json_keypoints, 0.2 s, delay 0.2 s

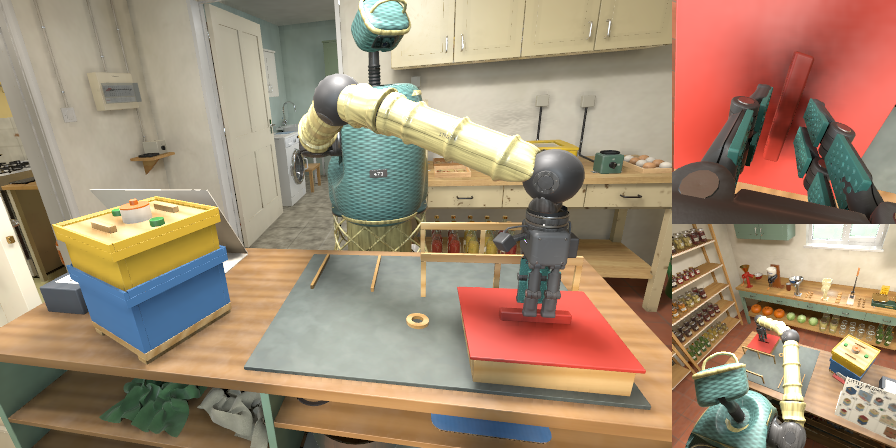R 845 266 112, -1 0 -100, -99 12 1, 34. Base. Camera 1458 -23 497, -94 -10 -34, -8 99 -7
{"arm": {"points": [845.9, 265.5, 231.7, 871.3, 262.3, 111.5, 817.9, 269.0, 112.0]}, "base": [0.0, 0.0, 0.000]}

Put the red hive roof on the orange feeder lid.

{"arm": {"points": [845.4, 265.7, 209.2, 870.5, 262.6, 88.8, 817.1, 269.3, 89.5]}, "base": [0.1, 0.0, 0.000]}
